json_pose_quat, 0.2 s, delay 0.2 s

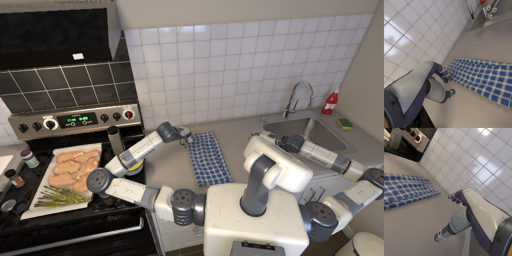R 562 -116 1082, 30 30 -91, 64 64 42, 96, tips 15 -12 123, 21 106 124, 4 106 125, -13 106 122, -28 101 104. L 461 274 1153, 17 -6 -98, -93 33 -17, 24, tips 15 -28 124, 24 -66 125, 6 -67 125, -10 -40 67, -22 -39 60. Base. Camera -310 134 1878, 78 11 -62, 12 -99 -2
{"right": {"position": [0.562, -0.116, 1.082], "rotation": [0.082, 0.375, 0.902, 0.198], "gripper": 0.096, "thumb": [0.015, -0.012, 0.123], "index": [0.021, 0.106, 0.124], "middle": [0.004, 0.106, 0.125], "ring": [-0.013, 0.106, 0.122], "little": [-0.028, 0.101, 0.104]}, "left": {"position": [0.461, 0.274, 1.153], "rotation": [0.052, -0.573, 0.815, -0.071], "gripper": 0.024, "thumb": [0.015, -0.028, 0.124], "index": [0.024, -0.066, 0.125], "middle": [0.006, -0.067, 0.125], "ring": [-0.010, -0.040, 0.067], "little": [-0.022, -0.039, 0.060]}, "base": [0.000, 0.000, 0.000]}

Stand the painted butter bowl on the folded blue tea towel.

{"right": {"position": [0.561, -0.115, 1.082], "thumb": [0.016, -0.012, 0.123], "index": [0.021, 0.105, 0.124], "ring": [-0.013, 0.107, 0.122], "little": [-0.029, 0.104, 0.102]}, "left": {"position": [0.461, 0.275, 1.153], "thumb": [0.015, -0.027, 0.124], "little": [-0.021, -0.039, 0.060]}, "base": [-0.007, 0.021, 0.099]}
